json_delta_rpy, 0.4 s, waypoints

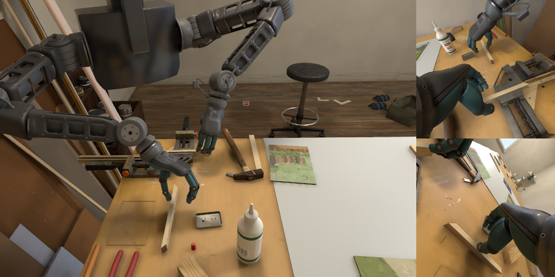R 555 -61 953, 31 -14 -94, 43 90 1, 41, tips 15 19 124, 21 75 125, 4 75 125, -12 76 122. L 374 92 968, -28 -24 -93, -88 45 15, 42, tips 15 -18 124, 21 -75 125, 4 -75 125, -12 -76 122. Camera 1089 -215 1520, -75 35 -56, 45 89 -4

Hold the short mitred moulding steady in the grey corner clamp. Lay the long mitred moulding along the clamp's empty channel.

{"right": {"position": {"x": 7.8, "y": -9.0, "z": 0.0}, "grip": 0.44, "thumb": {"thumb_x": 0.1, "thumb_y": -0.3, "thumb_z": 0.0}, "index": {"index_x": 0.0, "index_y": 0.2, "index_z": 0.0}, "middle": {"middle_x": 0.0, "middle_y": 0.2, "middle_z": 0.1}, "ring": {"ring_x": 0.0, "ring_y": 0.1, "ring_z": 0.0}}, "left": {"position": {"x": -0.1, "y": 0.4, "z": 0.1}, "grip": 0.43, "thumb": {"thumb_x": 0.1, "thumb_y": -0.4, "thumb_z": 0.0}, "index": {"index_x": 0.0, "index_y": 0.3, "index_z": 0.3}, "middle": {"middle_x": 0.0, "middle_y": 0.1, "middle_z": -0.3}, "ring": {"ring_x": 0.0, "ring_y": 0.2, "ring_z": 0.0}}}
